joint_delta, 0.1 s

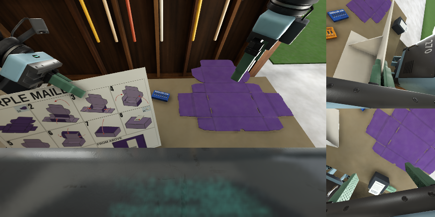R joints 137 49 -101 111 115 -94 16, 404 -223 1188, 0 2 -100, 71 -70 -1, 110. L joints 94 74 -67 119 133 -75 -18, 348 221 1146, -16 -72 -67, -84 -25 47, 3. Torso joints 489. Base. Head 0 56. Camera 122 0 1400, 56 0 -83, 0 -100 0

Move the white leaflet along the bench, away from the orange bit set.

R498500499500499501500500 L475607514501514515492497 B500500500 E500500
